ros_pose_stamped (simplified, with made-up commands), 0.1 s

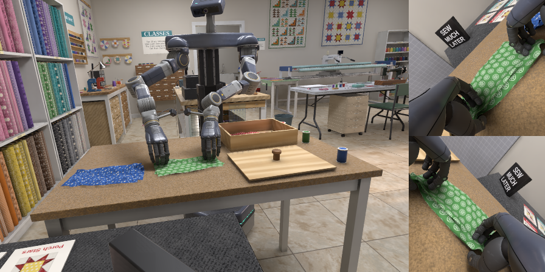R 637 -333 15, 6 2 -100, 96 26 7, 24, tips 16 30 123, 21 68 124, 4 69 124, -13 66 122, -28 68 109. L 642 -159 16, 9 -3 -100, -96 26 -9, 23, tips 16 -29 123, 21 -65 124, 4 -69 125, -13 -65 121, -28 -67 110. Base. Camera 1534 -301 360, -95 14 -28, 16 99 -5
right_pose: {position: {x: 0.6370, y: -0.3333, z: 0.0151}, orientation: {x: 0.607, y: 0.794, z: 0.027, w: 0.020}}
right_gripper: {position: 0.0236}
right_thumb: {thumb_x: 0.0156, thumb_y: 0.0298, thumb_z: 0.1230}
right_index: {index_x: 0.0209, index_y: 0.0679, index_z: 0.1245}
right_middle: {middle_x: 0.0039, middle_y: 0.0689, middle_z: 0.1244}
right_ring: {ring_x: -0.0127, ring_y: 0.0661, ring_z: 0.1218}
right_little: {little_x: -0.0280, little_y: 0.0685, little_z: 0.1090}
left_pose: {position: {x: 0.6422, y: -0.1590, z: 0.0156}, orientation: {x: -0.608, y: 0.792, z: -0.037, w: 0.027}}
left_gripper: {position: 0.0231}
left_thumb: {thumb_x: 0.0156, thumb_y: -0.0291, thumb_z: 0.1232}
left_index: {index_x: 0.0211, index_y: -0.0653, index_z: 0.1245}
left_middle: {middle_x: 0.0040, middle_y: -0.0692, middle_z: 0.1247}
left_ring: {ring_x: -0.0126, ring_y: -0.0650, ring_z: 0.1214}
left_little: {little_x: -0.0278, little_y: -0.0668, little_z: 0.1096}
base: {forward: 0.0000, left: 0.0000, turn_left: 0.000}

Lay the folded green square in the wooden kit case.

right_pose: {position: {x: 0.6389, y: -0.3337, z: 0.0148}, orientation: {x: 0.607, y: 0.794, z: 0.027, w: 0.020}}
right_gripper: {position: 0.0238}
right_thumb: {thumb_x: 0.0146, thumb_y: 0.0278, thumb_z: 0.1250}
right_index: {index_x: 0.0209, index_y: 0.0679, index_z: 0.1255}
right_middle: {middle_x: 0.0039, middle_y: 0.0669, middle_z: 0.1254}
right_ring: {ring_x: -0.0127, ring_y: 0.0659, ring_z: 0.1218}
right_little: {little_x: -0.0279, little_y: 0.0684, little_z: 0.1090}
left_pose: {position: {x: 0.6441, y: -0.1587, z: 0.0147}, orientation: {x: -0.609, y: 0.792, z: -0.038, w: 0.028}}
left_gripper: {position: 0.0182}
left_thumb: {thumb_x: 0.0155, thumb_y: -0.0331, thumb_z: 0.1232}
left_index: {index_x: 0.0211, index_y: -0.0642, index_z: 0.1245}
left_middle: {middle_x: 0.0040, middle_y: -0.0672, middle_z: 0.1247}
left_ring: {ring_x: -0.0126, ring_y: -0.0630, ring_z: 0.1214}
left_little: {little_x: -0.0270, little_y: -0.0646, little_z: 0.1096}
base: {forward: 0.0000, left: 0.0001, turn_left: 0.000}
